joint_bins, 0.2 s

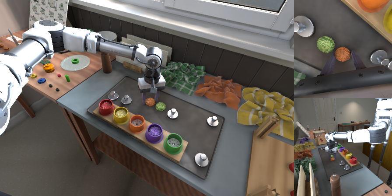R joints -36 87 101 103 -85 -80 -112, 715 -131 29, -1 0 -100, -70 71 1, 50. Torso joints 644. Base. Camera 248 -352 568, 62 32 -72, 49 -87 4

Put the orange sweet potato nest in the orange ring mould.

128 128 128 128 128 128 128 102 128 128 128 128
